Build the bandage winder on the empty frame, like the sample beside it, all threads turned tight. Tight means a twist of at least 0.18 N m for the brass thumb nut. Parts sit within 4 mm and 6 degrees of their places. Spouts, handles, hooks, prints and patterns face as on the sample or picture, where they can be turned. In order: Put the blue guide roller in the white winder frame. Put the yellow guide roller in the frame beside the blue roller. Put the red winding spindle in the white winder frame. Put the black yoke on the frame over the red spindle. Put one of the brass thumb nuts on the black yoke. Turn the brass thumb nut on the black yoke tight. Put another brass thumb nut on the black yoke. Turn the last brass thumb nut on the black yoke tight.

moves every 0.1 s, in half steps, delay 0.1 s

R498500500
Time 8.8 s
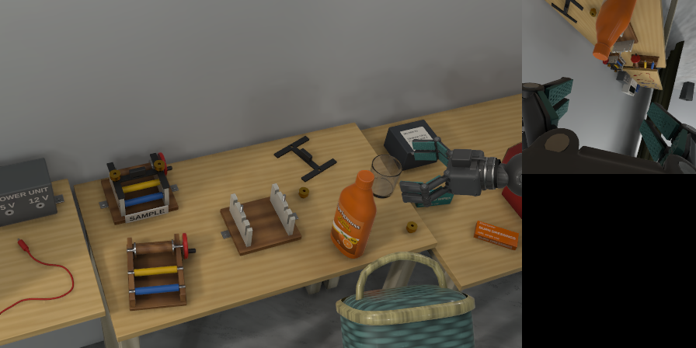C546 R595749499412537531468503405112e739742407

hold
R500502500e502496500
Re502490500
Re504484501
Re503482503
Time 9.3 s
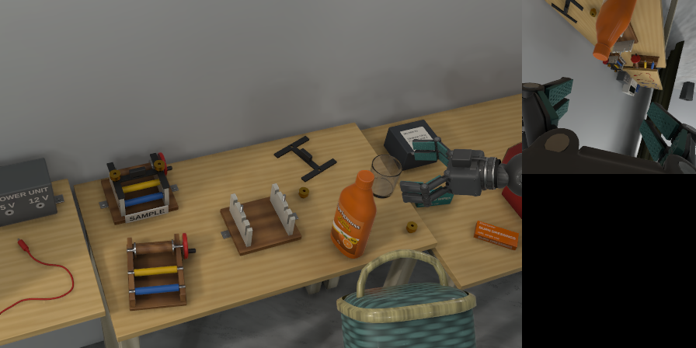C546 R595749499412537531468503405112e740740407

Re503476503
R498502500e503476503
Re503474503
R498500500e503474503
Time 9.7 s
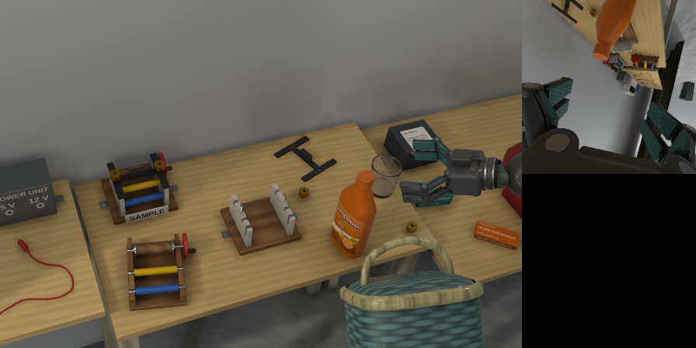C546 R595749499412537531468503405112e740734407

Re503476503
Re502480502
Re502482502
R500498500
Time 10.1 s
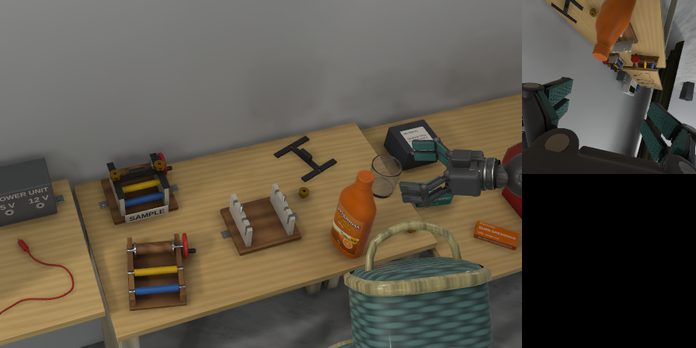C546 R595749499412537531468503405112e741730408

R498496500e500490500
R498498500e500494500
hold
hold
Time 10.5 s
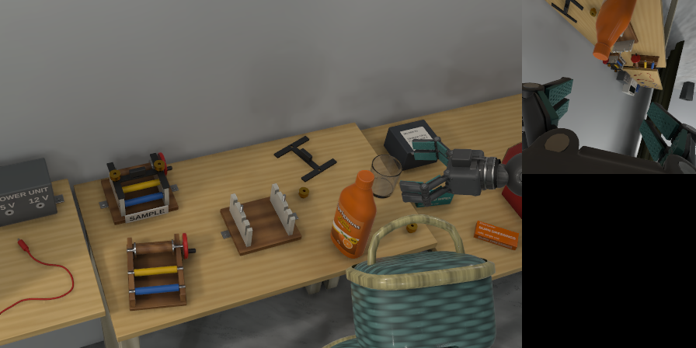C546 R595749499412537531468503405112e741729408

R483506494512496492460
R464512488522490484460
R452516485527488481460
R450516485529488482460
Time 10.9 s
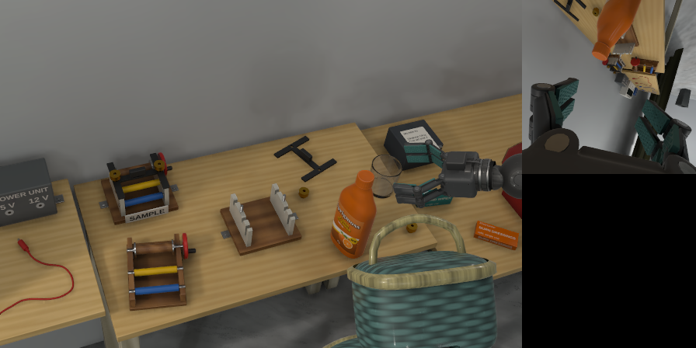C546 R590751497414540531473516405075e738723412

R452516484529486482470e471456529
R454518484529486480500e467454530
R452518485529486480500e463448527
R450516483529484480500e458442526
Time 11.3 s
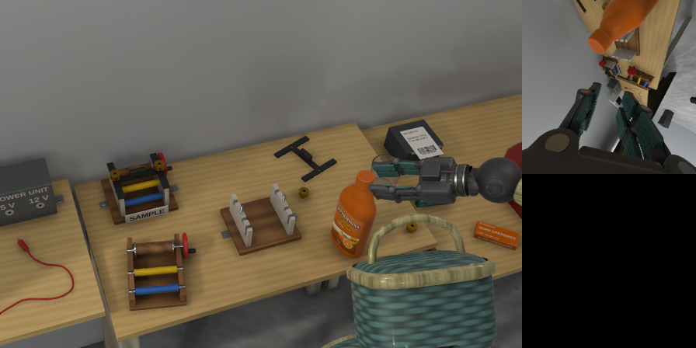C546 R580755494417545531487540409037e730712418

R452516484527484479500
R452518485527484479500
R452518485527482481500
R452516484527482481500
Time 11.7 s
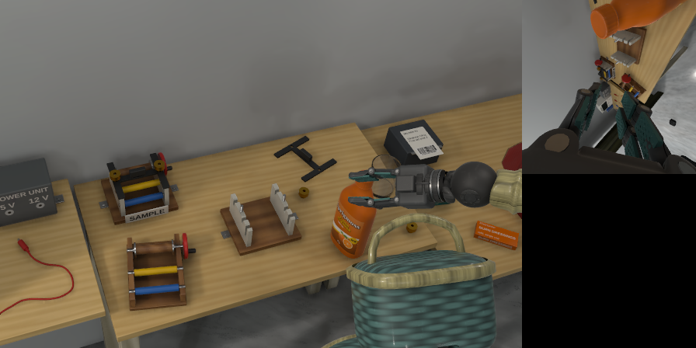C546 R569759491420551531506559419037e719698423

R454518484527482479500e428422511
R452516484527482479500e421418507
R450516485525482481500e413416504
R452516485525482481500e400410497
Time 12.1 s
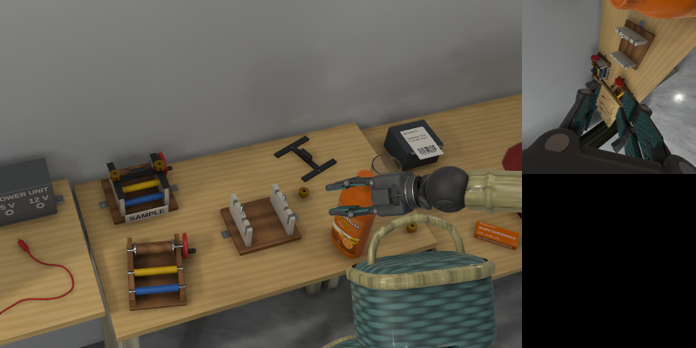C546 R557763487424557531529572437037e702680425

R458516487522484482500e400414489
R462512486520484484500e394414477
R462512486520484484500e373408464
R458514487522482482500e356410458
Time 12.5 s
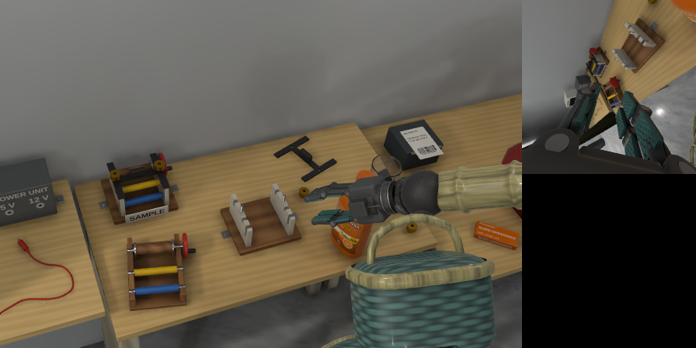C546 R550766484427561531543576452037e677661420

R452518485525480481500
R452518485525478481500
R452516484523478480500
R456516486523478480500
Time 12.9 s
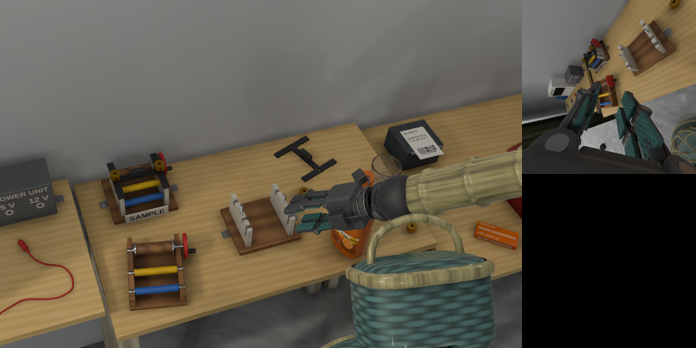C546 R538770481432566531562575477037e645646412

R456518486523478480500e404480479
R450518483523478478500
R452518484521476480500
R454516484521476480500e429496489
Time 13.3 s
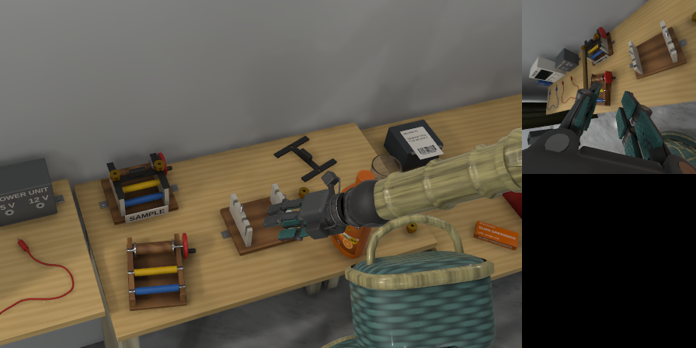C546 R530774478437571531574567498037e624643407

R456516486521476480500e438498493
R454518484521474480500e436500492
R452518484520474482500e447504499
R452516485518474481500e454506502
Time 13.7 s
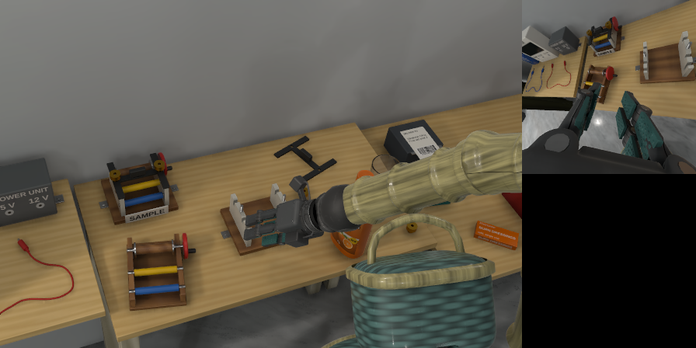C546 R519778475442575531581554523037e611643406

R454516484518474481500e454506502
R454518484518474481500e458508505
R452518484519474480500e468510516
R454518486517474479500e497518551
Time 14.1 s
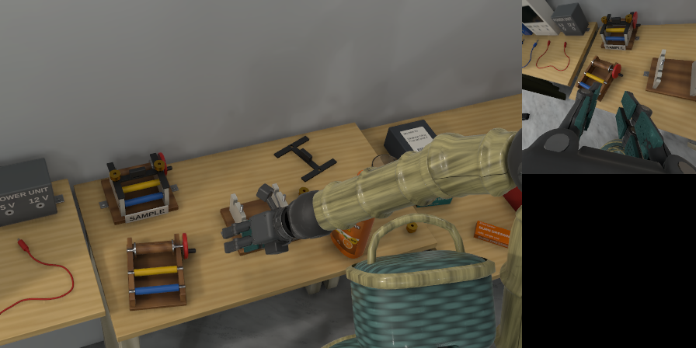C546 R509782471447579531581537546037e602645408

R455516488516474481500e521526580
R458516487516472481500e520532586
R454516486516472481500
R452516484514472481500
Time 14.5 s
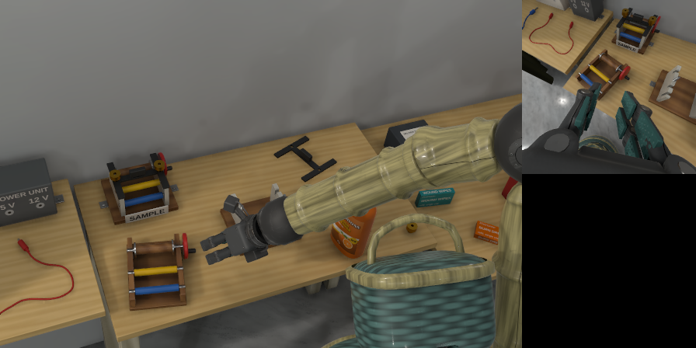C546 R498786468454583531572515568037e604651424

R452516484514470481500
R456518486512470482500
R456518486512472482500
R454518486514470481500e464530535
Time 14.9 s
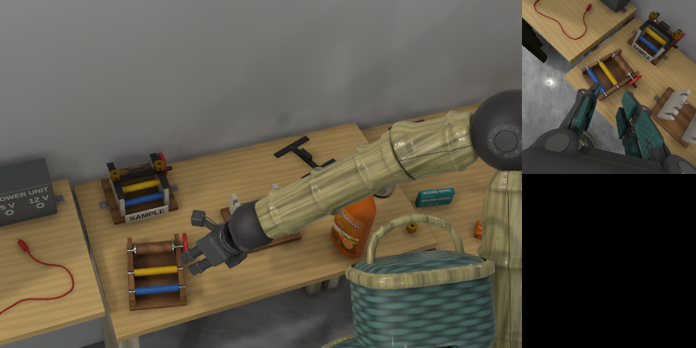C546 R489789465459586530558500581037e599658434

R456522486512470480500e464532535
R463526492510470482500e464534533
R466528495510470482500e463534531
R468528497512470480500e463534531
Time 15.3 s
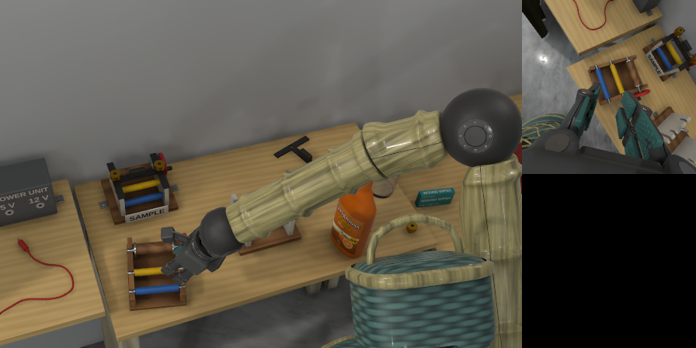C546 R480795462465589529537485592037e591666442

R474526496510474484500
R488514499
hold
R502498500500500500500
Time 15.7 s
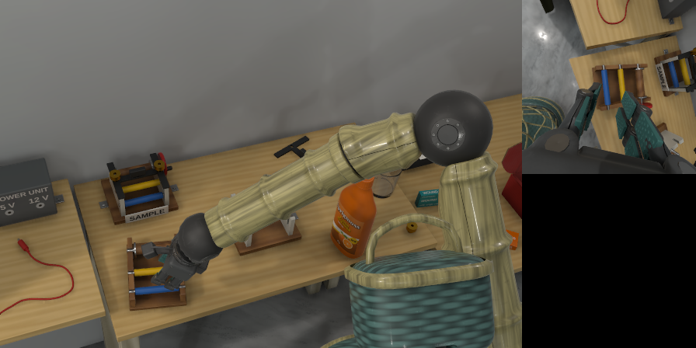C546 R476799462470591529521477595037e586669445

hold
hold
R491516502504486493500
R483532502508474483500e480546543
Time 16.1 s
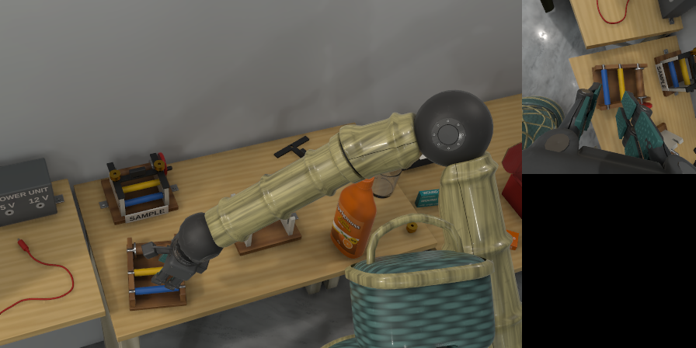C546 R476799462470591529520476595037e585671447

R480544508509470479500e482564564
R483546511506468481500e479558551
R488542510506470483500e475544531
R492536507505474485500
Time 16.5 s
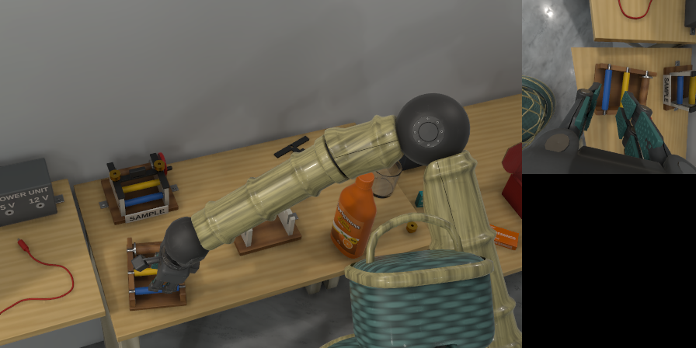C546 R471810464478594527490470595037e581683458

R497522505504486491500
hold
R500498500500500500500
hold
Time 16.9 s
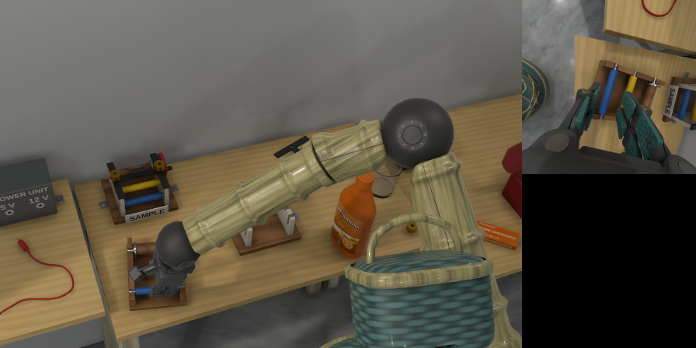C546 R471812465480594527483469594037e579686459

hold
R497518503
R494534507e493534525
R492542510e499554543
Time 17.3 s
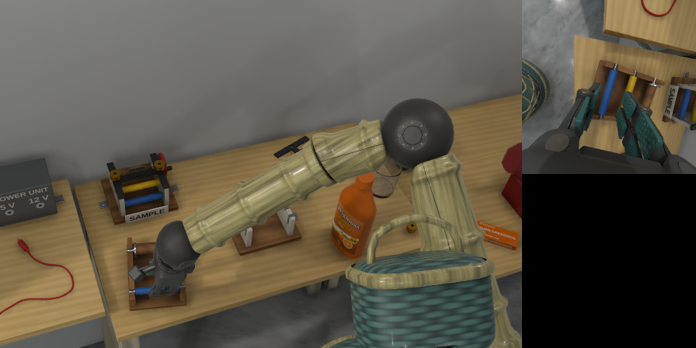C546 R470816465480594527483469594037e578689461

R493544513e495546534
R494540511
R492532507
R495518505500498500500
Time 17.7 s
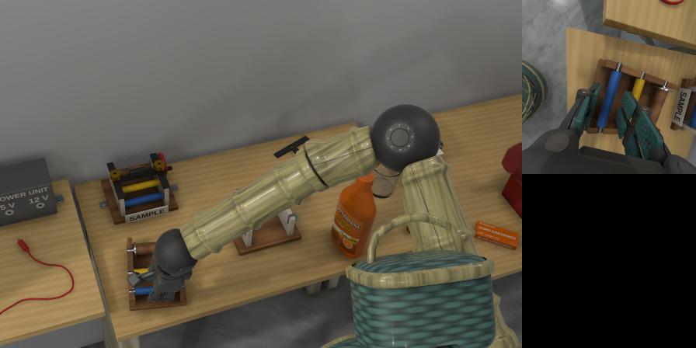C546 R469825468480594527483470594037e575697466

hold
R502498500
R500498498500500500463
hold
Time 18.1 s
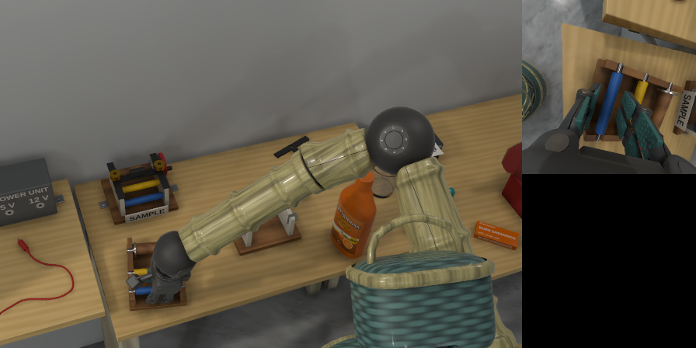C546 R469825468480594527482470594032e575697466

hold
hold
hold
hold
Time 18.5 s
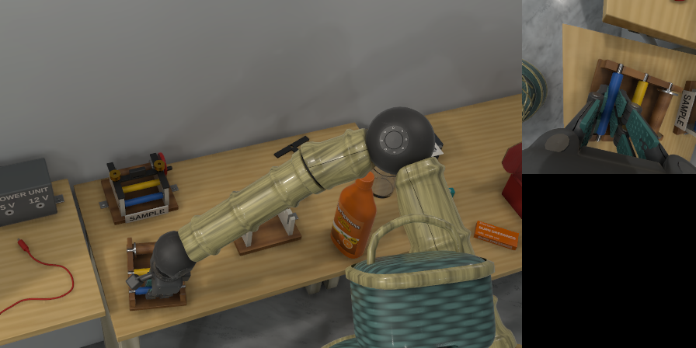C546 R469825468480594526482470594014e575697466

R500476500
R502448500
R514422509500496500500e551470501
R530414521500494500500e574472510
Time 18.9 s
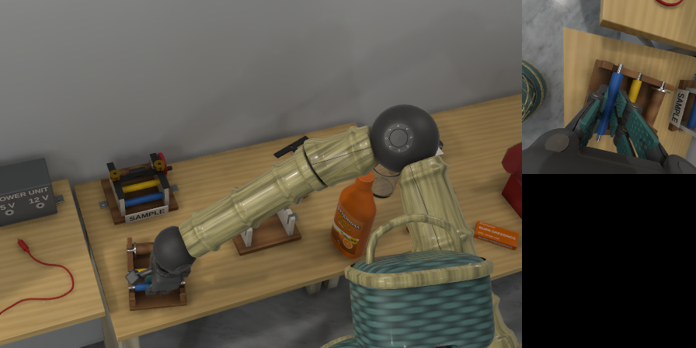C546 R469818468480594527482470593014e580693465

R555434541500492500500e590480520
R576466557498492500500e597492525
R586490564498492500500e600504528
R588498566500492500500e600510528
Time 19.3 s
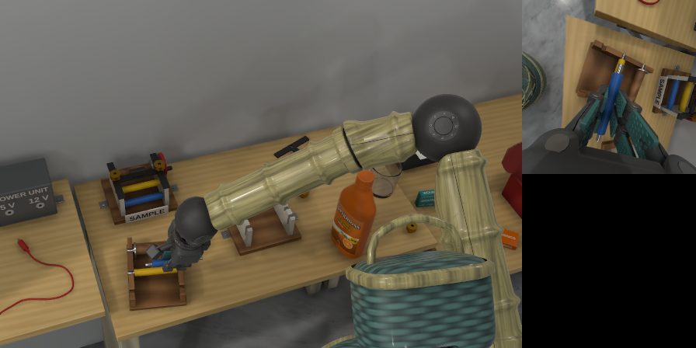C546 R485806480478594525476470592014e602690470

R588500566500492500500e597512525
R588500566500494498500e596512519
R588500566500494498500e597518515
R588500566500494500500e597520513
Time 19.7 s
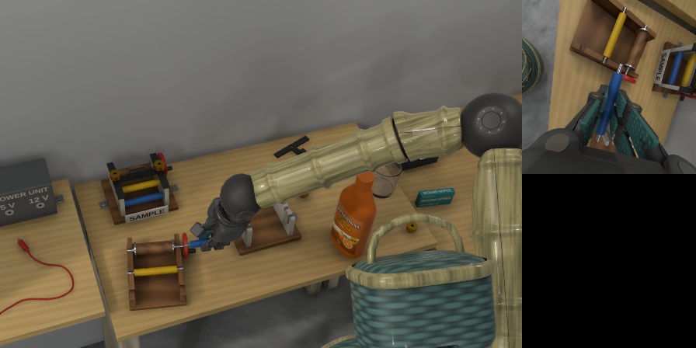C546 R502806493477594524471470591014e623694475

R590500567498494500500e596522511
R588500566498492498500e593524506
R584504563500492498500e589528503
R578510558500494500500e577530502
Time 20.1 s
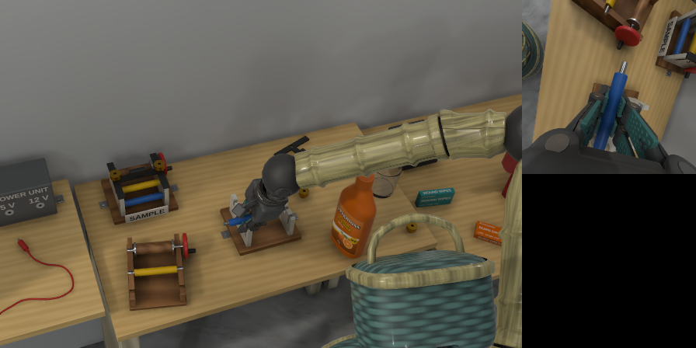C546 R521806508476595521465471589013e644699477

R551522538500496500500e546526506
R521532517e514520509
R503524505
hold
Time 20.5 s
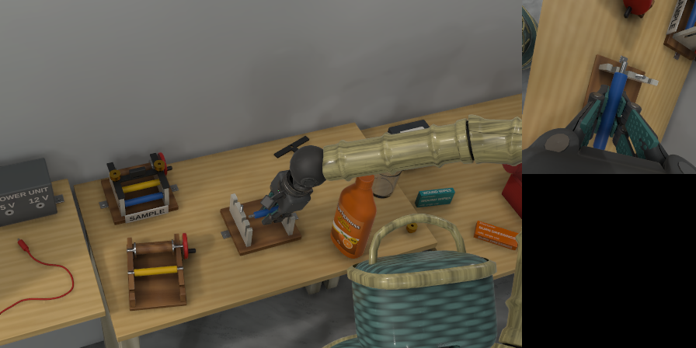C546 R530811515475595520463471588013e651704478

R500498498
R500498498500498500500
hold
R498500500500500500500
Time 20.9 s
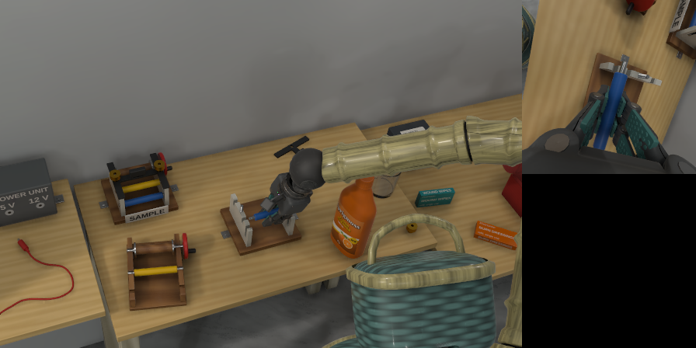C546 R531811515475595520462471588013e651704478

hold
hold
R493508513
R488518526500500502500
R483524533
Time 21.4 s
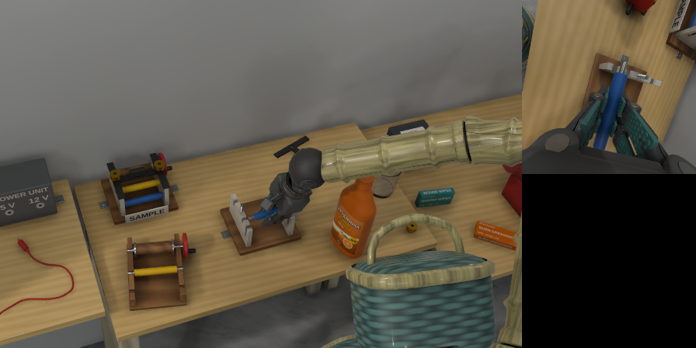C546 R530813517475595520463471588013e649706479

R483526533500498502500
R489524520500498502500
R496522507e500520510
R500522502
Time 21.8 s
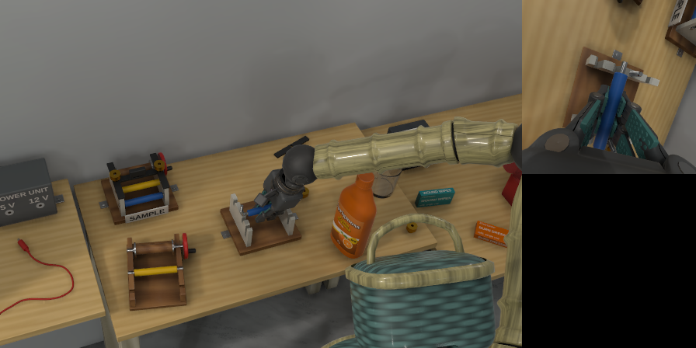C546 R527819522473594519462471588013e647711483

R500524500
R500526500
R500524500500500500510
R500514500
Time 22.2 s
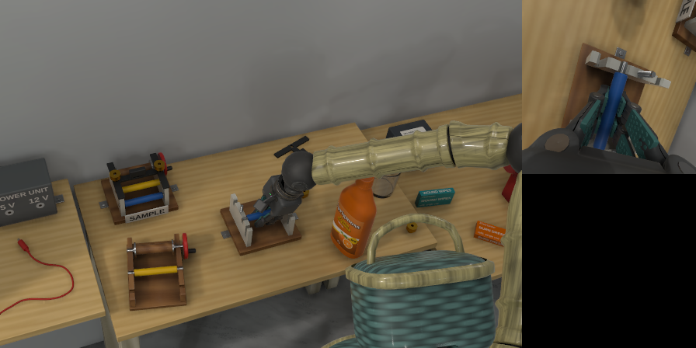C546 R527824522473594519462471588013e645713484

hold
hold
R498496498
R501486496
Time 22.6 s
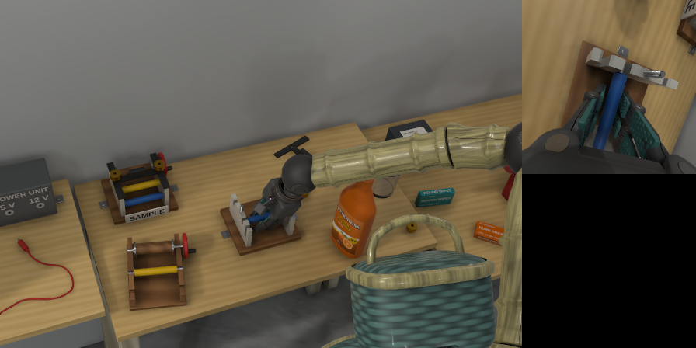C546 R527825522473594519462471588023e645713484

R504476493
R506470491e516488491
R506472493e516492493
R503484497
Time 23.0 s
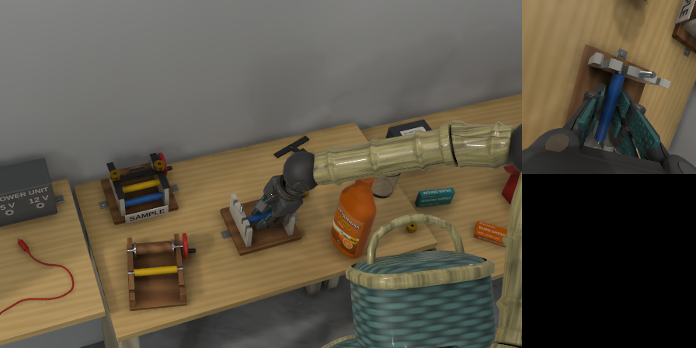C546 R528820521473594520462471588023e648711482

hold
hold
R500498500500500500487
hold
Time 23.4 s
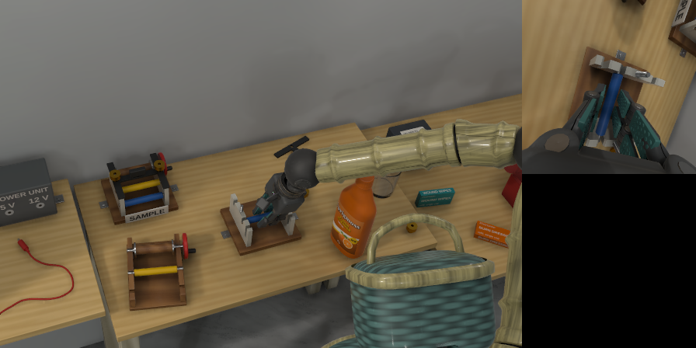C546 R528818521473594519462471588022e648710482

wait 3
R500500500
hold
hold
R500484500
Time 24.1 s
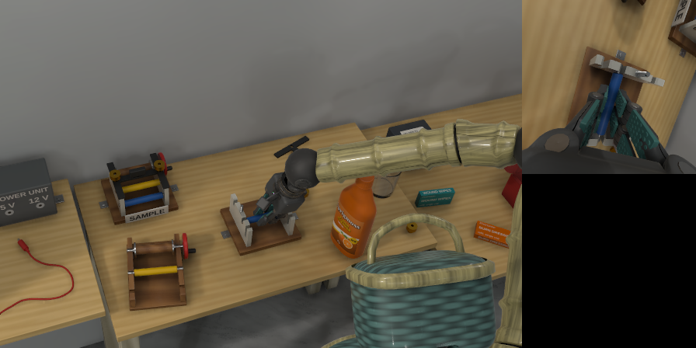C546 R528818521473594519462471588015e648710482

R500468498
R502462490
R506470481
R510484473e517488489
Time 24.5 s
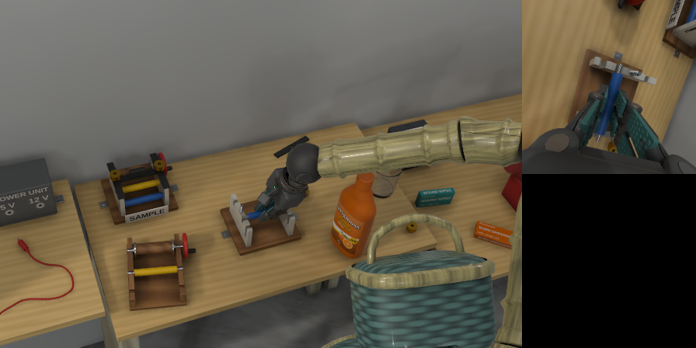C546 R528812519473594520463471588015e650706479

R512496472
R508502483
hold
R498500500
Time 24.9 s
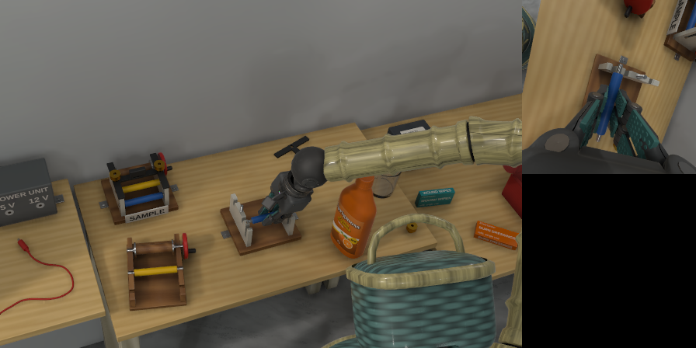C546 R530811515473594520462471588015e652705478

hold
R500500500
R500510500
R500520500
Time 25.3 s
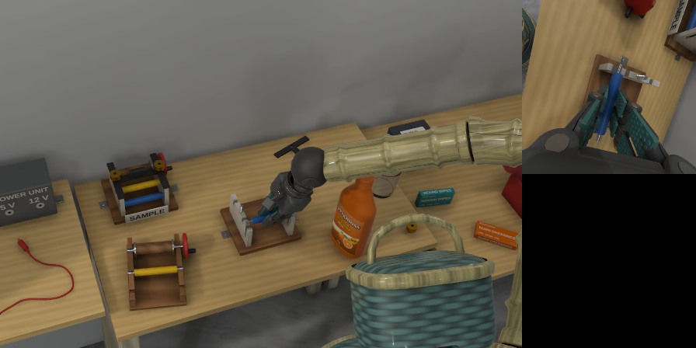C546 R530812515473594519462471588015e652705478

R498528500
R498530498
R500530498e494516509
R500530500e496518509
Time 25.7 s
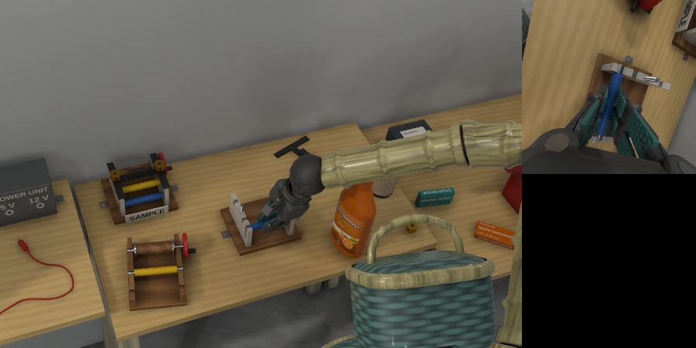C546 R530818515473594519462471588015e650708480

R500528500e494514509
R500526500500500500510
R500516498500500500507
hold
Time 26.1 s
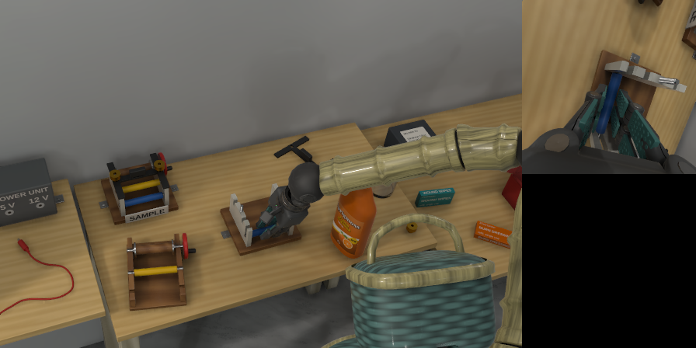C546 R530824515473594519462471588022e649710482

R500498500
hold
hold
hold
R505478495
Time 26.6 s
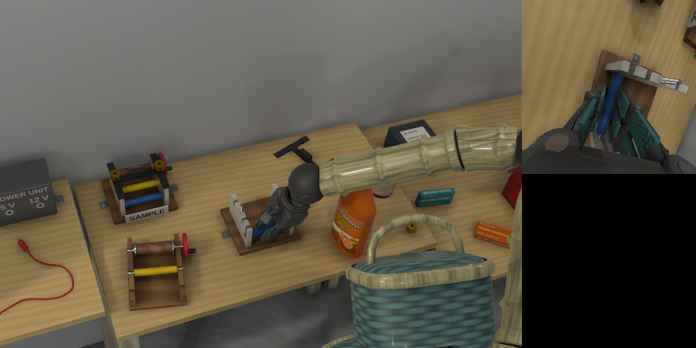C546 R530824515473594519462471588022e649710482

R509456488500500500515
R499440477502504498500e507462477
R479438467502508498500e484454478
R446460456502510498500e446458486
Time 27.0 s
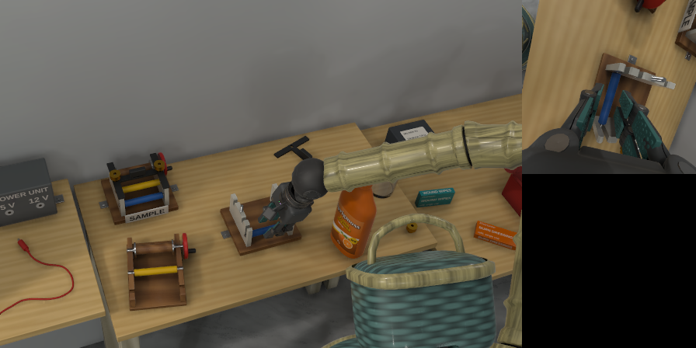C546 R531814511474594521464470588037e649702477

R419486450502508498500e411466495
R407500447500508498500e396476500
R407498449500508498500e392478497
R407500449502508498500e393482493
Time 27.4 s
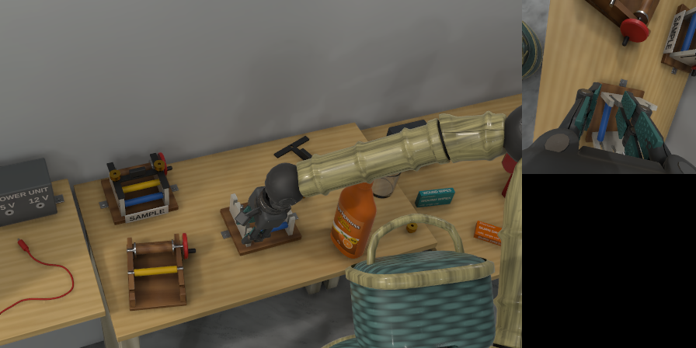C546 R513810500477594524470470590037e628695476

R407498449502508498500e394486487
R407500447502508498500e397488484
R409500449502508498500e398492482
R409500448502508498500e398494478
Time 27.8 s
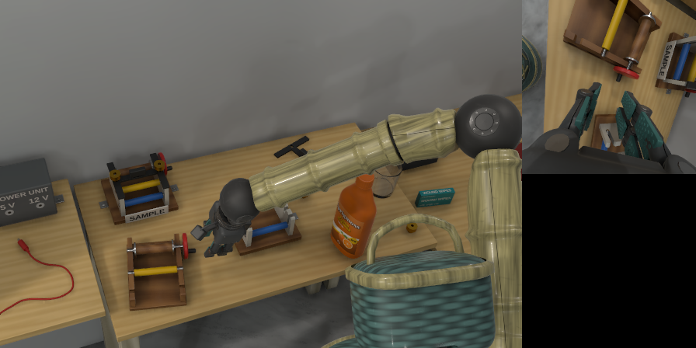C546 R493810489480594527475469592037e605693473

R409500449502508498500e401498476
R412504454502508500500e405504475
R423510461502506500500e415510477
R447522478502506500500
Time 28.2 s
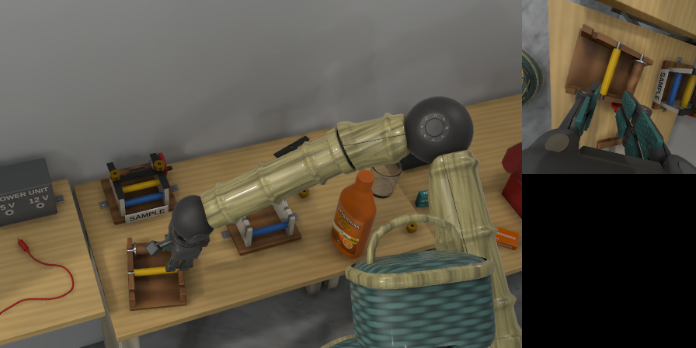C546 R473811479483594529481467593037e584694468

R474530498500504500500
R492522507
hold
hold
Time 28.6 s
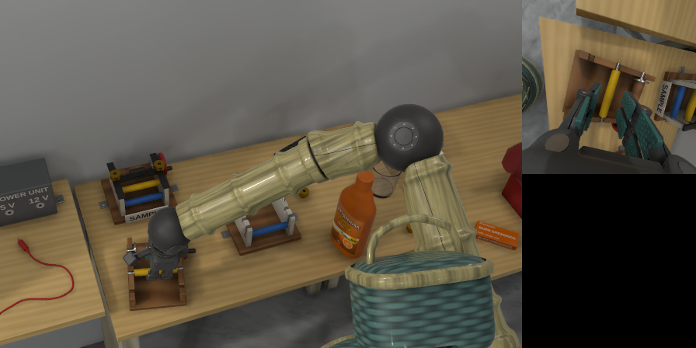C546 R468816478484594530482467593037e579696467

R500498498
R500502500
R497518505
R494534509502500500500
